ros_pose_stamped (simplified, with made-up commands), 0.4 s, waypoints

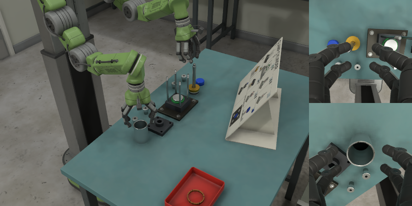R 563 -251 105, 0 0 -100, -71 -71 0, 71, tips 19 -44 147, 18 43 147, -18 43 146, -18 -43 147. L 568 112 202, 24 0 -97, 2 -100 1, 33, tips 18 26 146, 18 -23 146, -18 -24 146, -18 24 146. Base. Camera 1224 -984 935, -49 62 -61, 81 59 -5
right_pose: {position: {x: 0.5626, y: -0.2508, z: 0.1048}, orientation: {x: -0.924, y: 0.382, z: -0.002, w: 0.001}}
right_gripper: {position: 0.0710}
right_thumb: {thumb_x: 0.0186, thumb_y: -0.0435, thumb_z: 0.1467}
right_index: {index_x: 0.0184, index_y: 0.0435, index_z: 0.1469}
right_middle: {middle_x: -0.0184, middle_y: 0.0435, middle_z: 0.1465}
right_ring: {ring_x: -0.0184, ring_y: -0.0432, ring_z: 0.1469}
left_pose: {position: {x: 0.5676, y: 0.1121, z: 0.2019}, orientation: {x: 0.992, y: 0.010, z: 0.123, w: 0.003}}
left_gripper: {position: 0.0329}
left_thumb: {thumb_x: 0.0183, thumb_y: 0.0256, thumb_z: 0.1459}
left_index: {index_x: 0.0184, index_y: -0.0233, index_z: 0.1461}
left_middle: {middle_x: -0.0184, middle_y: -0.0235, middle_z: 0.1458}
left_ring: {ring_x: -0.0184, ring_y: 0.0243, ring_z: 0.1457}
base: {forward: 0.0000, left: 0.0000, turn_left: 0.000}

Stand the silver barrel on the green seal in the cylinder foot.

right_pose: {position: {x: 0.5643, y: -0.2510, z: 0.1035}, orientation: {x: -0.924, y: 0.382, z: 0.000, w: 0.000}}
right_gripper: {position: 0.0709}
right_thumb: {thumb_x: 0.0186, thumb_y: -0.0437, thumb_z: 0.1467}
right_index: {index_x: 0.0184, index_y: 0.0438, index_z: 0.1469}
right_middle: {middle_x: -0.0184, middle_y: 0.0436, middle_z: 0.1469}
right_ring: {ring_x: -0.0184, ring_y: -0.0433, ring_z: 0.1469}
left_pose: {position: {x: 0.5896, y: 0.1392, z: 0.1827}, orientation: {x: 1.000, y: 0.013, z: 0.002, w: 0.000}}
left_gripper: {position: 0.0344}
left_thumb: {thumb_x: 0.0183, thumb_y: 0.0256, thumb_z: 0.1467}
left_index: {index_x: 0.0184, index_y: -0.0250, index_z: 0.1468}
left_middle: {middle_x: -0.0184, middle_y: -0.0255, middle_z: 0.1466}
left_ring: {ring_x: -0.0184, ring_y: 0.0253, ring_z: 0.1464}
